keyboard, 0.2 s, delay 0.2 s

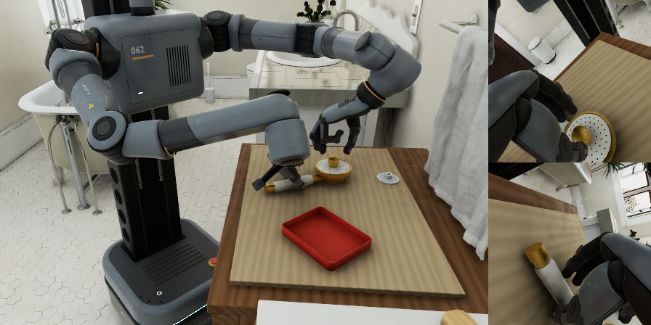R 113 459 776, 46 84 29, -37 -11 92, 36, tips 17 20 124, 26 73 125, 6 73 125, -13 40 67. L 209 395 810, 1 100 0, 96 -1 -26, 38, tips 17 -20 123, 26 -74 125, 6 -74 124, -13 -40 67. Camera 490, 0 47 88, 100 1 0

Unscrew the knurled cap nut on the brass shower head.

R> x10 thumb 0 -3 0 index 0 -3 0 middle 0 -3 0 L> a1 f11 s1 x9 thumb 0 -5 0 index 0 4 0 middle 0 4 0
